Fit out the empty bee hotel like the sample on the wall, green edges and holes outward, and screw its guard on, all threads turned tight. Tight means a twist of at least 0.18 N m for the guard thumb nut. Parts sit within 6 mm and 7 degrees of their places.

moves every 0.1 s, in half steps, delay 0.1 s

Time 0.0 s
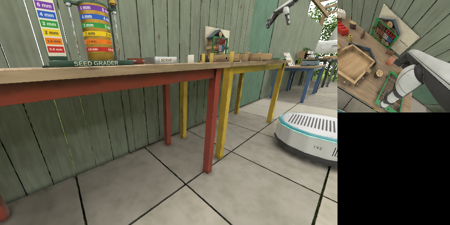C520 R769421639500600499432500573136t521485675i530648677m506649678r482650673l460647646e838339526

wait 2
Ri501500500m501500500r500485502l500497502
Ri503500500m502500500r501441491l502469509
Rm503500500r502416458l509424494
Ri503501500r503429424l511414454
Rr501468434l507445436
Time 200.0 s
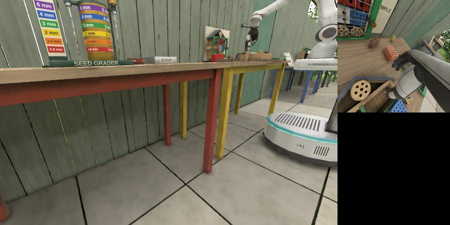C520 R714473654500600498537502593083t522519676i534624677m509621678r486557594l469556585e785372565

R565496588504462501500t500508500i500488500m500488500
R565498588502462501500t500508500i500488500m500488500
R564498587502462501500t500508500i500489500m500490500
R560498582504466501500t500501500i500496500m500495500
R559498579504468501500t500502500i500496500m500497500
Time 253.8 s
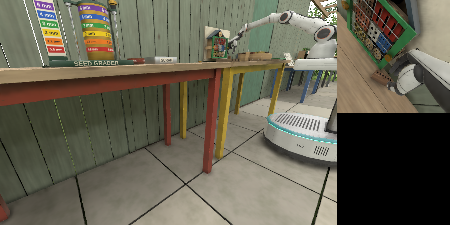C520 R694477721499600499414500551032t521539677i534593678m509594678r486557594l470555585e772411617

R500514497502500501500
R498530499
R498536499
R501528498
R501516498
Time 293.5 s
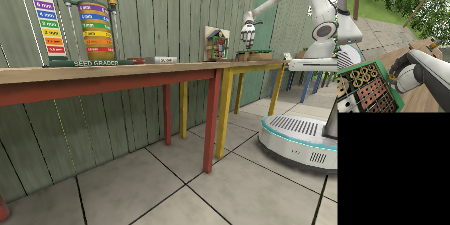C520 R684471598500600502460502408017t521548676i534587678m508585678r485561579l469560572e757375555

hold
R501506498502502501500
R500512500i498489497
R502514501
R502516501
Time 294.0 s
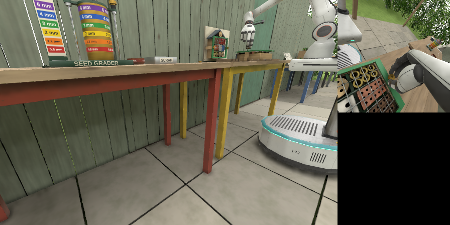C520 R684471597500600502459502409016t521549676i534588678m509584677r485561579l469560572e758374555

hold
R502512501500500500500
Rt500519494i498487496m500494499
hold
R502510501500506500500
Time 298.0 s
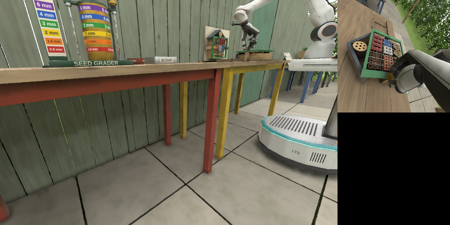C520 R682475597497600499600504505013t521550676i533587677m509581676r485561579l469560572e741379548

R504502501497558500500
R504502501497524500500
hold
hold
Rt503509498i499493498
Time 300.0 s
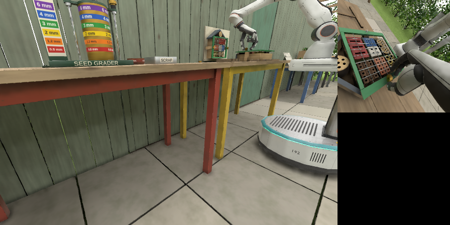C520 R683474599501600497593498464038t521539677i534602679m509594677r486557592l469557582e735385557

Rl501499501
Rl501499501
R503500500l501499501
hold
hold
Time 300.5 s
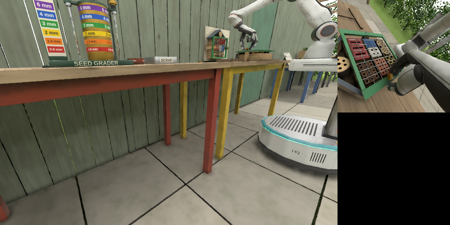C520 R683474600503600497593496463033t521539677i534594678m509594677r486557594l470556584e734386557

hold
hold
R502496497500464500500
R502496497502426501500
R500494493503406500500
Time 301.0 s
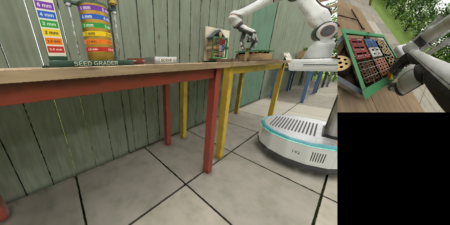C520 R683474600503600497596496473033t521539677i534594678m509594677r486557594l470555584e734385556

R500494493501400498500
R502492494501396498500
R502494494502396501500
R502494494502396501500
R505494493502394501500
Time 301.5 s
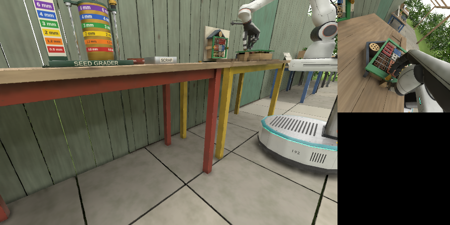C520 R683473599503600500579497561033t521539677i534594678m509594677r486557594l470555584e749374541

R505494493502394501500
R506496495502400501500
R505498496500404503500
R505498496500408503500
R506496499502422504500
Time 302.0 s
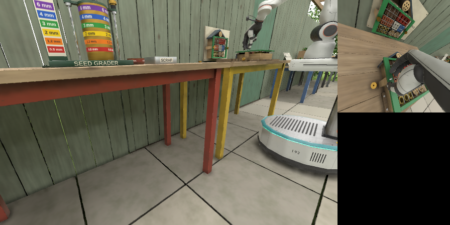C520 R684473598502600502504498600033t521539677i534594678m509594677r486557594l470555584e777368530

R506496499502442504500
R503498500500454503500
R502498501499460502500
R503498502499462502500
R503498502500464503500
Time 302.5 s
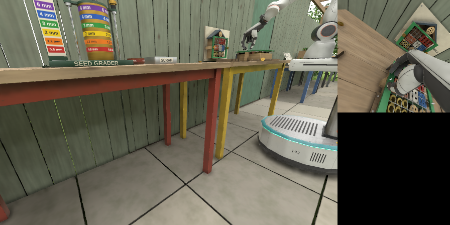C520 R684473597499600502443498582033t521539677i534594678m509594677r486557594l470555584e789368524

R503498502500468503500
R503498502499470502500
R503498502499470502500
R502498501499470502500
R502498501499470502500
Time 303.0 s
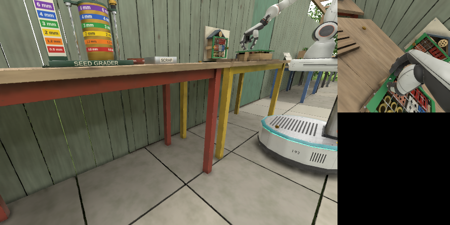C520 R684473598498600502420497560033t521539677i534594678m509594677r486557594l470555584e789368522

R502498501499470502500
R502500501500470500500
R502500501500468500500
R502500501498460499500
R502498501497454500500
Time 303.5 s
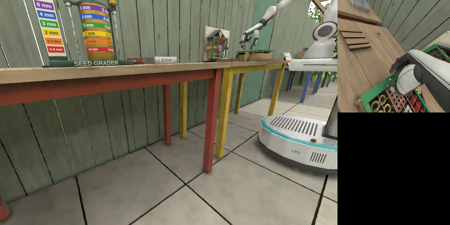C520 R684473598497600502406497535033t521539677i534594678m509594677r486557594l470555584e786368524

R502498501499452502500
R503500502499452502500
R503500502498440499500
R502500504498426499500
R502502504498414499500
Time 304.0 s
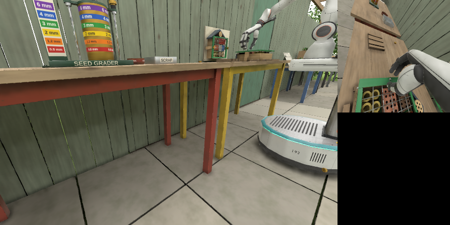C520 R684472598496600500401496489033t521539677i534594678m509594677r486557594l470555584e777368533

R502504504497404498500
R500504503498402496500
R500506503498406496500
R502504501498424496500
R503502500498460496500
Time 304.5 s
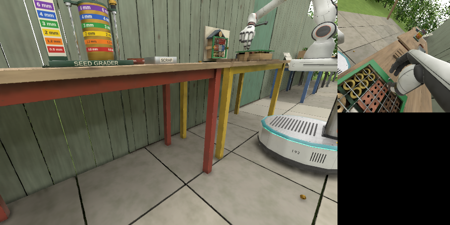C520 R683472599496600498444496417033t521539677i534594678m509594677r486557594l470555584e760374555

hold
hold
hold
hold
R503500500
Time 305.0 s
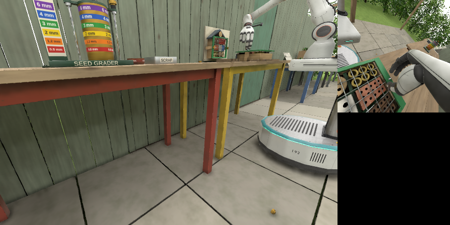C520 R683473598498600496459496409033t521539677i534594678m509594677r486557594l470555584e756376558

hold
hold
hold
hold
hold
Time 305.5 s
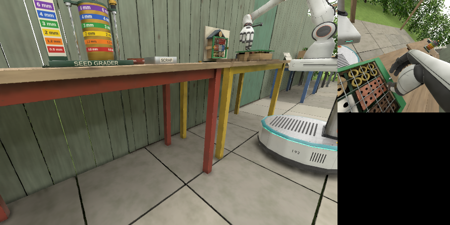C520 R683473599498600496459496409033t521539677i534594678m509594677r486557594l470555584e756376559

hold
hold
hold
Rt500501500i500498500
Rt500505500i500494500m500496501
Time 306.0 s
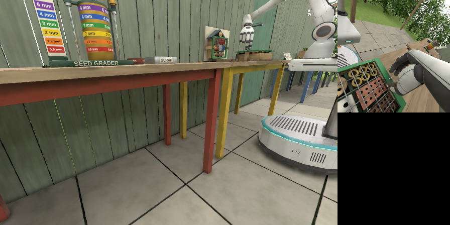C520 R683473599498600496459496409033t521539677i534594678m509594677r486557594l470555584e756376559

hold
Rt500505500i500494500m500495500
Rt500505500i500494500m500494500
Rt500504500i500494500m500494500
Rt500505500i500494500m500495500
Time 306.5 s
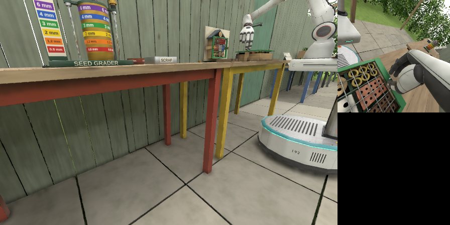C520 R683473599498600496459496409020t521545677i534586678m509588678r486557594l470555584e756376559

Rt500505500i500494500m500494500
Rt500505500i500493500m500494500
Rt500505500i500493500m500494500
Rt500505500m500494499
Rt500505500i499497499m500495499
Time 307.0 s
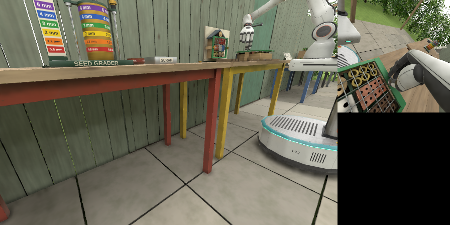C520 R683473599498600496459496409003t521552677i534576679m509578678r486557594l470555584e756376559

Rt500505500
R504498498500522500500t500502499m500499500
R505498496500558500500t500506498i499495499m500498499r500500498l500500498
R505498496500586500500r500500496l500501497
R505498496502598501500l501501497
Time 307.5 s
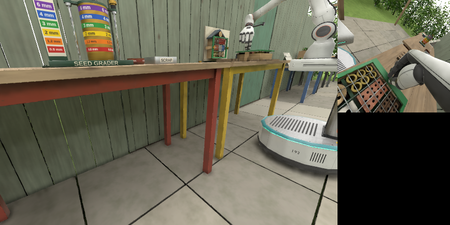C520 R684473598498600496442496419000t521557676i533572678m509574677r486557593l470555584e760374555

R503498495502598501500r500501497l501501497
R503498495503590502500r500501497
R501498496503580502500i500499500
R501496496503568502500
R500496497503554502500
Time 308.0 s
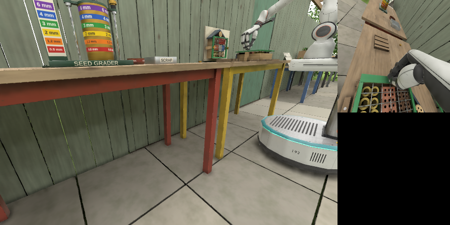C520 R684473598498600497401498490000t520558676i533568677m509573677r486558588l470557580e776368534

R500498497503550502500t501505498i500498499m500498499
R501500498503548500500
R501498498503542500500
R498498499503534500500t502505499
R498498499503532500500
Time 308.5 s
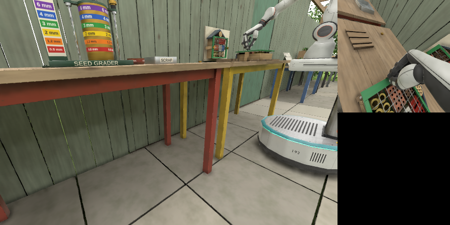C520 R684474598498600499407498536000t520558676i534569678m509572677r486558588l470557580e785368524

R500498500502532501500
R500498500502532501500m500499500
R500498500503532500500
R498498499503530500500
R498500499500530500500
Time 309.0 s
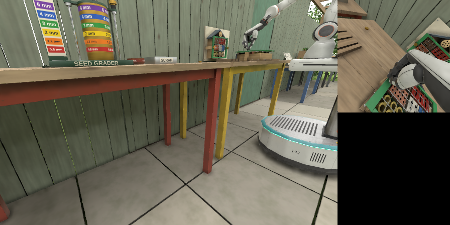C520 R684474598498600500422498562000t520558676i534569678m509573677r486558588l470557580e789368522

R500500500500530500500
R500500500501534498500
R500498500501540498500
R499498502501544498500
R499500502501544498500
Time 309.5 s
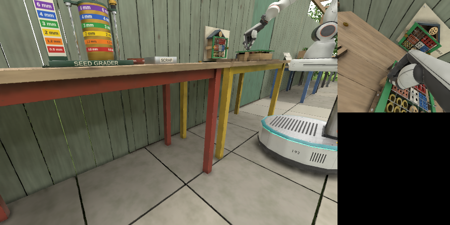C520 R684474597499600500445499584000t520559676i534570678m509572677r486558588l470557580e789368524

R499500502501552498500
R497500500501570498500
R496500502501588498500
R498500503501596496500
R498500503501602496500
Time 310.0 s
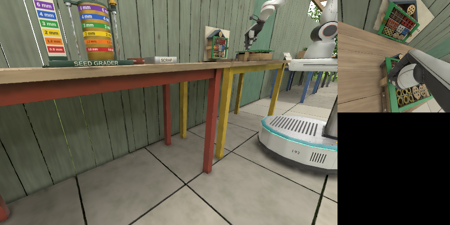C520 R684474597499600501501499600000t520558676i534570678m509572677r486558588l470557580e778368530

R499502502500604497500
R499502502498604496500t501502499i499498500m500499500r500500499l500500499
R500502503498604496500r500501498
R500502503497604498500l500500499
R503502502498604499500i500502500
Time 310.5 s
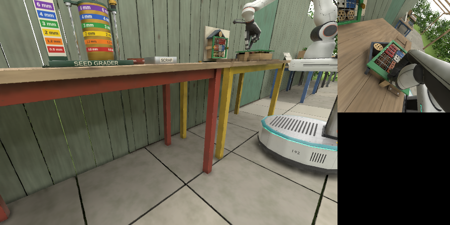C520 R684473598502600501577498564000t520558676i534570678m509573677r486558587l470557579e749374541

R503502502498602499500i500503500r499500500
R502502501497598498500t501503499
R503500502496582499500i501504500r500500501
R503500502497548500500i501504500
Ri501504500
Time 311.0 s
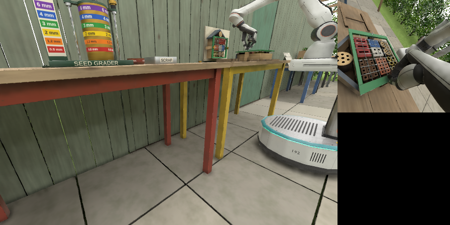C520 R683473598503600498595496470000t520557676i533568677m509572677r486559586l469557578e735384555

Rt502506498i501502500m500498499
Rt503511497i500500499m499496498r500500498l501501499
Rt502508498i500502499m500498499r500501496l501501497
Rt503507499i500498500
Rt502505499m500501500r499501497l500501498
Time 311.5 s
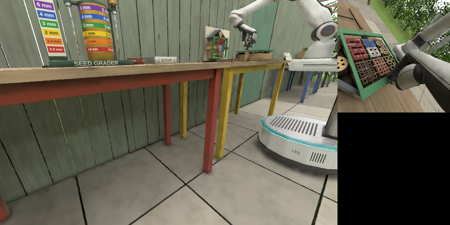C520 R683473598503600497593496464000t519558676i533569678m508570677r486559585l470558577e735385556

Rm500501500r499500499
Rr500500501l500500501
Rr500500501
R504496498m500499500
R504488498r500500499l501500499
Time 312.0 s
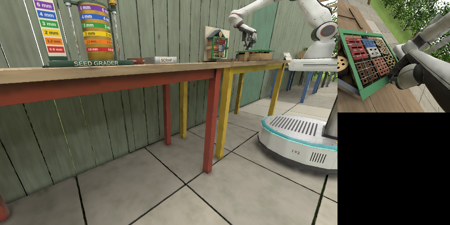C520 R683473598503600497593496464000t520559676i534570678m509572677r486559584l469558576e735385556

R503484500i499497499m500499500
R502482501t501503499i499502500m500499500r499500500l501500500
R503486500t501502500m500500499r500500502l501499502
Rm500500499r500499503l501499503
Rr500499503
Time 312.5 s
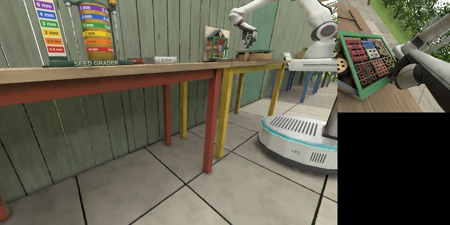C520 R683470598503600497593496464000t521559676i534572678m509572677r486559584l470558576e735384556

Rt501501499m500499500
Rr500500501l500500501
Rr500500501
Rt500499500i500501500m500501500r500500501l501500501
Rt500492501i501510502m500509501r500500503l500500502
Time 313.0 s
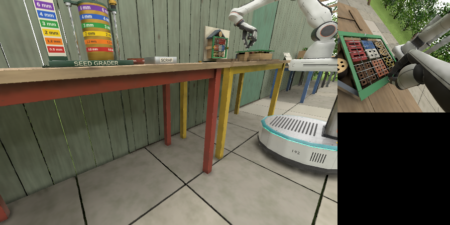C520 R683470598503600497593496464000t521558676i533573678m509573677r486558587l469557579e735384556

Rt500484501i501516501m500516501r500498504l500500502
Rt500483500i500519501m500518500r500498505l500500502
Rt500488500i500515500m500513500r500500503l500500502
Ri500506499r500500502l500500502
hold
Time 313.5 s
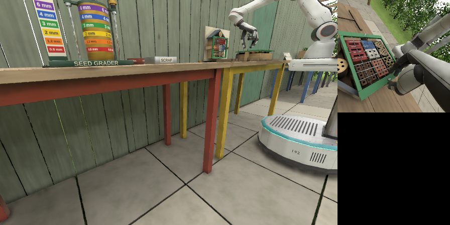C520 R683470598503600497593496464032t521540677i534594679m509593678r486557593l469557582e735384556

Rr500500501l501499501
Rl501499501
Rl501499501
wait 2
R503512500502502501500l500500501
R504522498
R506516499
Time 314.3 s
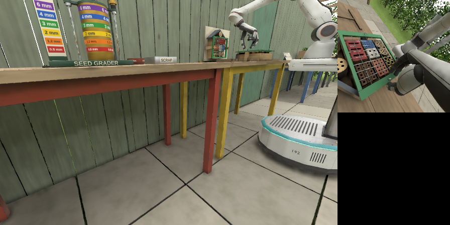C520 R683472598503600498593497463033t521539677i534593678m509594678r486557594l470556584e735384556

hold
R503498500
hold
R502498501500496500500
R501496498500466500500
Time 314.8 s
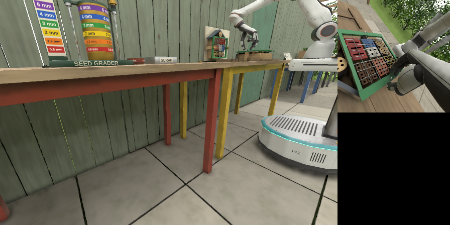C520 R684473598503600498593497464033t521539677i534593678m509594678r486557594l470556585e735385556

R500496497500432500500
R497496493500410500500
R497496493502400501500
R499494494502396501500
R500494493503392500500
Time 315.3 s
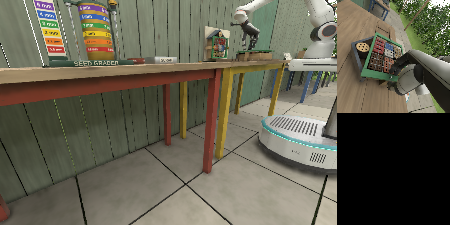C520 R683473597503600499597498524033t521539677i534593678m509594678r486557594l470556585e741379546

R501496496503396500500
R502496497502398501500
R505496496500398503500
R505496496500398503500
R507496497500400503500
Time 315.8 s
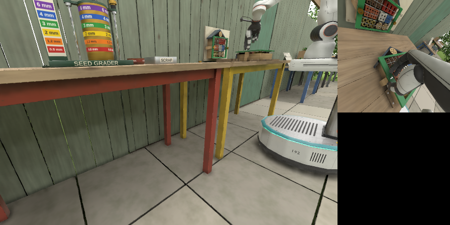C520 R683473597502600501524499597033t521539677i534593678m509594678r486557594l470556585e766369534

R506496499500404503500
R506496499502422504500
R504496501502442504500
R503498500500456503500
R503498500500458503500
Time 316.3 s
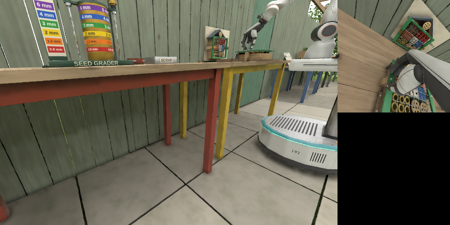C520 R683473596500600502452499588033t521539677i534593678m509594678r486557594l470556585e787368526

R503498502500460503500
R505498503500464503500
R503498502499468502500
R502496501499470502500
R500498503499470502500
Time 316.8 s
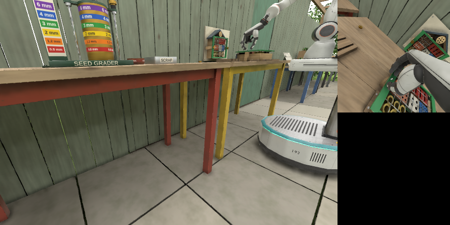C520 R684473596498600501425498566033t521539677i534593678m509594678r486557594l470556585e790369522

R503498502499470502500
R502498501499470502500
R502498501499470502500
R502500501499470502500
R502500501500466500500
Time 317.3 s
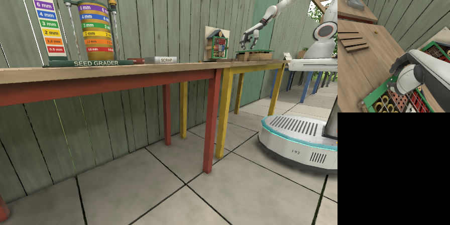C520 R683473597497600500410497543033t521539677i534593678m509594678r486557594l470556585e787368523

R502500501500460500500
R502500501499454502500
R503498502499452502500
R503498502498450499500
R500500503498438499500
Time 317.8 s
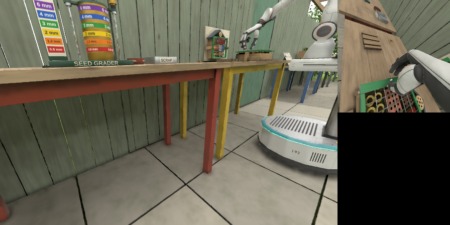C520 R683472597496600500400496508033t521539677i534593678m509594678r486557594l470556585e781368528

R500502503498426499500
R503504502498416499500
R503504502498404499500
R502504504497400498500
R500504503498408496500
